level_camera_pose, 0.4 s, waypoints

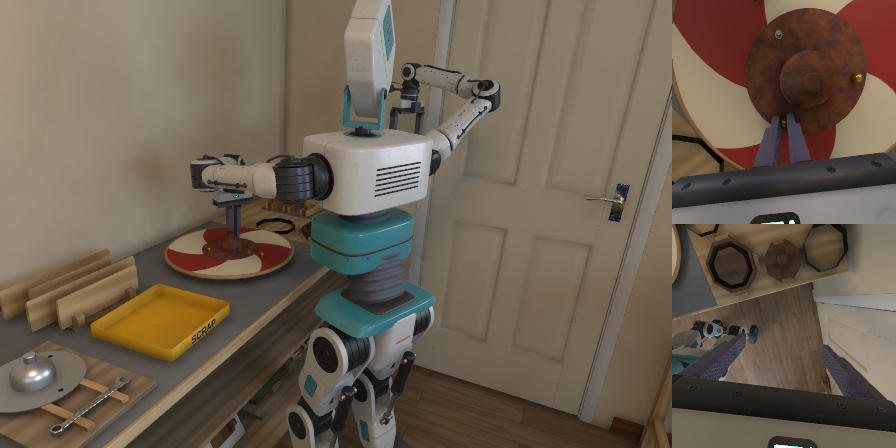R 271 325 1762, 0 100 0, 74 0 67, 128. L -326 640 1564, 0 100 0, -79 0 -62, 12. Base. Camera 684, 2 35 94, 100 -5 0
R568581691500600500574500567128 L418660641500600500421500438012 B500500500

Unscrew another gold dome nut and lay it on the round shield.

L418660641500600500436500423000
